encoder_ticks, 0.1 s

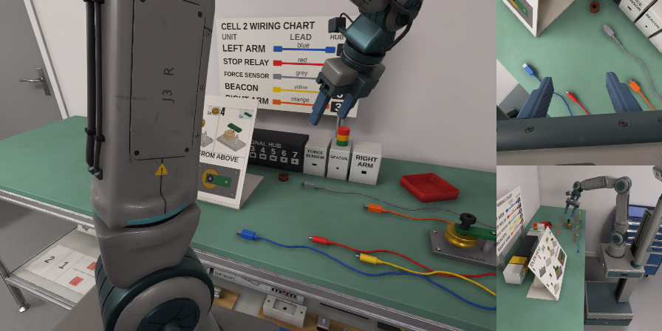R joints 40 5 7 105 27 68 -90, 472 -154 282, 29 33 -90, 74 -67 0, 65. Torso joints 481. Base. Camera -127 -187 468, 84 30 -46, 32 -95 -2
2503,2108,2131,3237,2355,2823,1023,65,481,0,0,2048

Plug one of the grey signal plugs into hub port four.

2486,2148,2153,3216,2385,2838,966,40,481,0,0,2048
